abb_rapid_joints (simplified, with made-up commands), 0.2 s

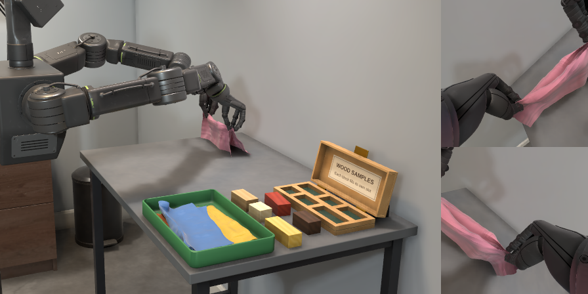R joints 98 4 -103 52 -109 63 -119, 700 -1 892, 2 0 -100, 100 -7 2, 0, tips 13 26 104, 19 38 104, 3 39 106, -11 38 102, -24 40 91. L joints 105 29 -115 67 85 -47 40, 704 176 892, 2 -1 -100, -100 9 -2, 0, tips 15 -32 104, 18 -43 106, 4 -44 103, -11 -38 102, -23 -40 92. Torso joints 593. Base. Camera -279 -1697 1412, 46 84 -29, 88 -48 2
T_ROB_R: MoveAbsJ [97.6,3.8,-102.9,52.3,-109.2,62.6,-119.3], v10, fine, tool0;
T_ROB_R: g_MoveTo 0.2;
T_ROB_R: Set_thumb [13.3,25.9,104.2];
T_ROB_R: Set_index [18.9,38.3,104.2];
T_ROB_R: Set_middle [2.7,39.0,105.9];
T_ROB_R: Set_ring [-10.8,37.8,102.1];
T_ROB_R: Set_little [-23.5,39.5,91.4];
T_ROB_L: MoveAbsJ [104.9,28.8,-115.1,67.3,85.2,-46.6,40.1], v10, fine, tool0;
T_ROB_L: g_MoveTo 0.0;
T_ROB_L: Set_thumb [14.6,-31.8,103.7];
T_ROB_L: Set_index [18.3,-42.8,105.7];
T_ROB_L: Set_middle [4.3,-44.1,103.0];
T_ROB_L: Set_ring [-10.6,-38.3,102.3];
T_ROB_L: Set_little [-22.8,-39.9,91.9];
Set_torso [593.3];
Set_base [0.0,0.0,0.0];

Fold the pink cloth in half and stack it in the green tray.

T_ROB_R: MoveAbsJ [100.3,4.3,-101.8,53.3,-107.9,64.8,-120.7], v100, fine, tool0;
T_ROB_R: g_MoveTo 0.4;
T_ROB_R: Set_thumb [14.9,45.9,96.9];
T_ROB_R: Set_index [15.6,27.7,99.3];
T_ROB_R: Set_middle [4.1,32.3,102.1];
T_ROB_R: Set_ring [-10.8,37.7,102.1];
T_ROB_R: Set_little [-23.5,39.9,91.3];
T_ROB_L: MoveAbsJ [107.3,28.7,-113.9,66.8,86.6,-49.9,38.7], v100, fine, tool0;
T_ROB_L: g_MoveTo 0.3;
T_ROB_L: Set_thumb [17.5,-64.7,84.8];
T_ROB_L: Set_index [14.6,-19.4,93.3];
T_ROB_L: Set_middle [3.4,-40.8,101.4];
T_ROB_L: Set_ring [-10.3,-38.5,102.2];
T_ROB_L: Set_little [-23.5,-40.5,91.9];
